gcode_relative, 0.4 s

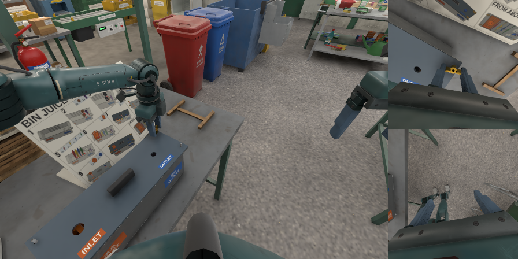R 379 -328 317, 0 -1 -100, 0 -100 1, 96. L 558 153 139, -1 0 -100, 97 -24 -1, 35. Base. Camera 112 3 571, 72 2 -69, 3 -100 0

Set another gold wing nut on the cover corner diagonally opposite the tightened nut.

T2 G91 G1 X0.0 Y0.1 Z-6.4 A0.0 B0.0 C-1.5 S24.6
